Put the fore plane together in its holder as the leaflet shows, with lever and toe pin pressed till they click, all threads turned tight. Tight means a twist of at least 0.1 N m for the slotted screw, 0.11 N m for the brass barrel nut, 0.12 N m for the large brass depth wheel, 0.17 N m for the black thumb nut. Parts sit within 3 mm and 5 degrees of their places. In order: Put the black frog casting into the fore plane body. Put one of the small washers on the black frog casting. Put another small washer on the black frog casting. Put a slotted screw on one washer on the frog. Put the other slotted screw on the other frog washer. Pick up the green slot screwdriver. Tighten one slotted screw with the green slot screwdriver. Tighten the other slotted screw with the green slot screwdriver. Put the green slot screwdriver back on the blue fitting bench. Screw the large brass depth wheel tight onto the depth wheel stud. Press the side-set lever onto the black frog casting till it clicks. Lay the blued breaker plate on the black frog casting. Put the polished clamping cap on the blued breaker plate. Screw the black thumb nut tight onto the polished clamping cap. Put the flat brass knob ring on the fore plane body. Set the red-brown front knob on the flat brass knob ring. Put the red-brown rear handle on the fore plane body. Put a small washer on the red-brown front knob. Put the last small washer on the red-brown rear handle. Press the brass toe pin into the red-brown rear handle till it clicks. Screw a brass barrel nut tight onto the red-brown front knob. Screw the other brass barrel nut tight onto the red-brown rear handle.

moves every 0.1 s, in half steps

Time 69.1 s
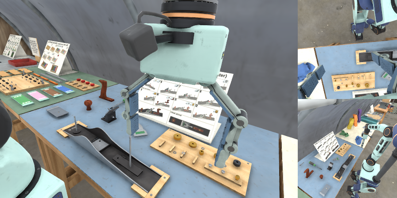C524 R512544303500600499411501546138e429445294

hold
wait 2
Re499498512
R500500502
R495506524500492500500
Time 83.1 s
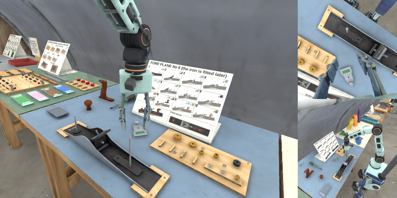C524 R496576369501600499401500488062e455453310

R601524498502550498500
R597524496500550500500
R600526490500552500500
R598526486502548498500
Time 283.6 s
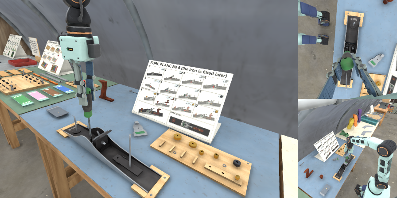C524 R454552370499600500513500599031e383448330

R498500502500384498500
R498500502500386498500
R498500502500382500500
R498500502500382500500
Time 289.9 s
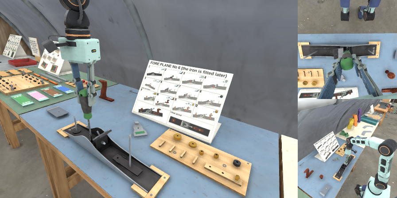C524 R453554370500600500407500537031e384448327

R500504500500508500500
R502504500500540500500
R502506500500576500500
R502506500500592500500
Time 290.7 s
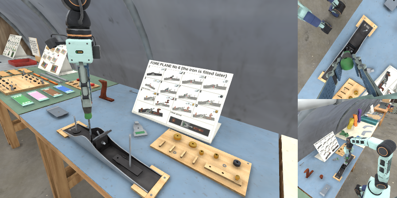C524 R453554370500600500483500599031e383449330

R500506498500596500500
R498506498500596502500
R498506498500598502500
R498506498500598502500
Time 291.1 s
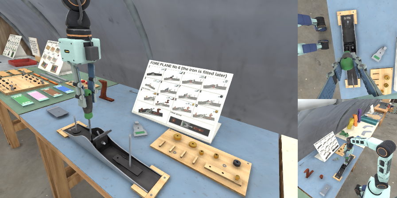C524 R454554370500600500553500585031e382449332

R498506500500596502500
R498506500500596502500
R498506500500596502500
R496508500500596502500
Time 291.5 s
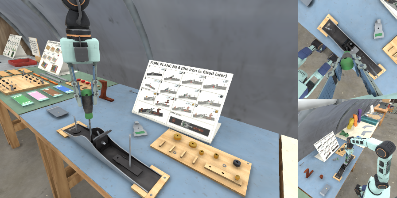C524 R453554369500600500596500529031e381449333

R496508500500594502500e490504519
R496508500500574502500
R498508502500554502500
R498508502500544502500
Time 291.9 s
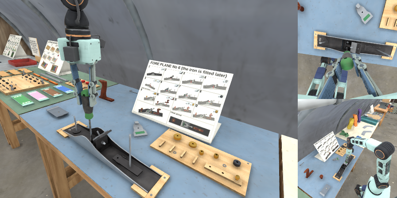C524 R453554369500600500597500478031e379450336

R498508502500544500500
R496508502500544500500
R498508500502542500500
R498508500502526502500
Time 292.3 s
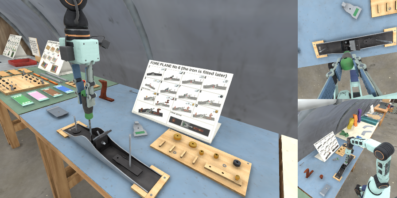C524 R453554369500600500583500445031e378450337

R500508502
hold
hold
R498500502502494500500
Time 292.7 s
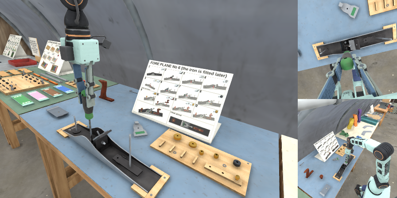C524 R453554369500600500582500442031e378450338

R498490502502486500500
R500474502502488500500
R500456500502494500500
R500434500
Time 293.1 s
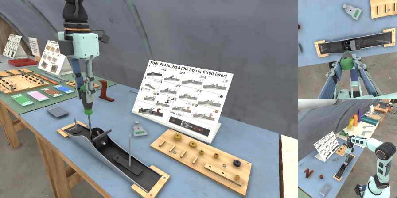C524 R453549369500600501586500449031e377449334

R500418500
R500426498
R500446498
R500470500
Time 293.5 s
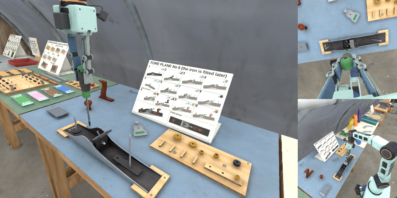C524 R453533369500600501586500448031e376447328

hold
hold
hold
hold
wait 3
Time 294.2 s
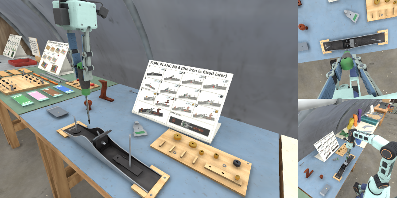C524 R453532369500600501586500448031e376447328

B503499500
B512497500
R500502500 B525494500
R502502502498498502500 B538491500
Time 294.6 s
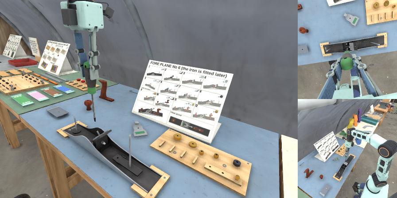C524 R456532372500600501586500448031e380447331

B549489500
R502502502 B556488500
B559487500
B559486500
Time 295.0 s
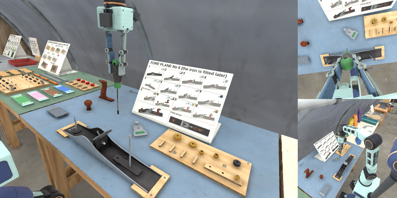C524 R477532390500600500586500449031e398447347

B556487499
B550488499
B540491500
B529493500
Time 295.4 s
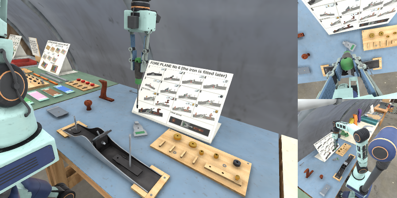C524 R494533404499600500586501449031e416447362

B517496500
R498498498502500498500
hold
hold
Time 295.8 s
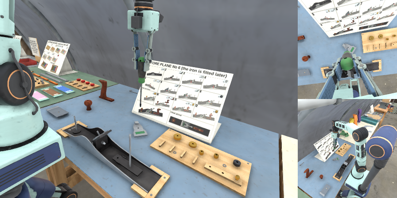C524 R496532405500600501586500449031e419447364

hold
hold
hold
R486508516500470500500
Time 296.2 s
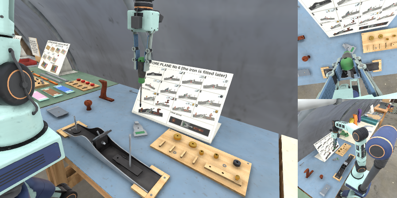C524 R496532406500600501587500452031e419447364

R474516535498440502500
R466520544496424502500
R464522546498420504500
R462522546499418506500
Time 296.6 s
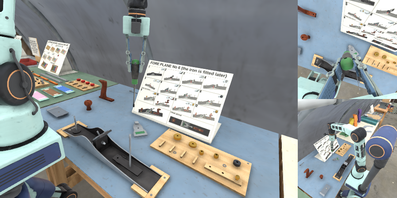C524 R489537414498600498600502501031e419448367

R464522546499418506500
R464522546499416506500
R464522546501418506500
R464520546501418506500
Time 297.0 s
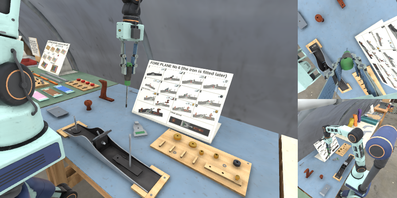C524 R480542426496600494574507566031e419449373

R464520546501418506500
R464522546501418508500
R464522548503418510500
R464522548503416510500
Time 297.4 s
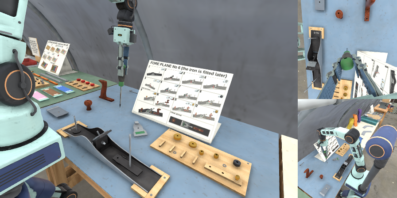C524 R473547435494599491528510595031e420452378

R464522548503416510500
R464522546505418511500
R464524546505418513500
R464522546505418513500
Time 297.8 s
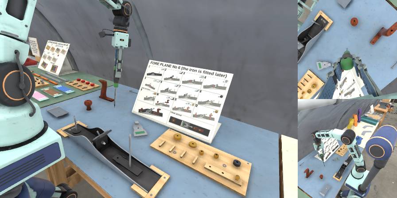C524 R464552447491599488458507590031e422455385

R464522548505418513500
R469518541505430511500e502518531
R476514531505442509500
R486508518503468506500
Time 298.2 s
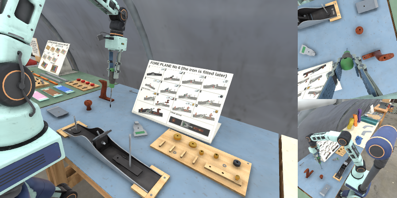C524 R458556455490599486419501559031e423459392

R495502505502492502500
R500500500
R500498498500500500500
R500500500498500500506
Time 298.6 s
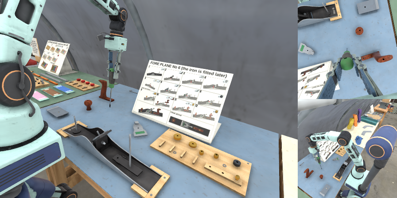C524 R457556455490599486419500558031e423459392

R500506500
R500514500
R500516498
R500516498
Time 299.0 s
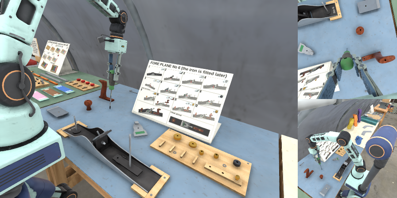C524 R457559455490598485419500558031e423460393

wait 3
R500500500
hold
R498500500
hold
